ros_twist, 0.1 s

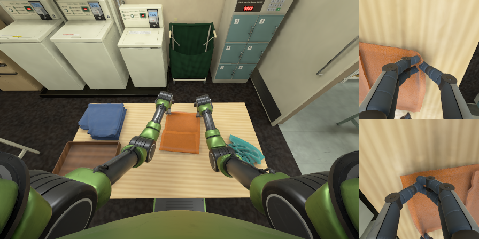R 670 -147 839, -7 1 -100, -99 12 7, 0, tips 0 0 143, 12 3 146, -12 3 146. L 700 82 839, -7 0 -100, 100 -5 -7, 0, tips 0 7 145, 12 -7 147, -12 -7 147. Base. Head 0 57. Camera 120 0 1656, 53 0 -85, 0 -100 0

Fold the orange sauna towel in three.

right_twist: {linear: {x: -0.031, y: 0.002, z: 0.027}, angular: {x: 0.00, y: 0.00, z: 0.00}}
right_gripper: {position: 0.000}
right_thumb: {thumb_x: 0.000, thumb_y: 0.000, thumb_z: 0.000}
right_index: {index_x: 0.000, index_y: 0.000, index_z: 0.000}
right_middle: {middle_x: 0.000, middle_y: 0.000, middle_z: 0.000}
left_twist: {linear: {x: -0.027, y: 0.003, z: 0.029}, angular: {x: 0.00, y: 0.00, z: 0.00}}
left_gripper: {position: 0.000}
left_thumb: {thumb_x: 0.000, thumb_y: 0.000, thumb_z: 0.000}
left_index: {index_x: 0.000, index_y: 0.000, index_z: 0.000}
left_middle: {middle_x: 0.000, middle_y: 0.000, middle_z: 0.000}
cmd_vel: {linear: {x: 0.000, y: 0.000}, angular: {z: 0.00}}
head: {pan: 0.00, tilt: 0.00}
